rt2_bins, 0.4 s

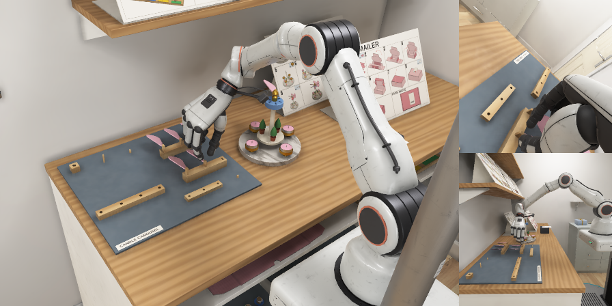R 687 10 84, 8 4 -100, -7 100 4, 4, tips 30 47 177, 29 84 178, 9 62 106, -14 57 93, -31 55 85. Base. Camera -215 617 898, 63 -49 -60, -59 -80 4

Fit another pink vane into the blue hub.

0 128 128 113 128 128 128 248 128 128 128 128 128 128 128 128 128 128 128 128 128 128 128 128 128 128
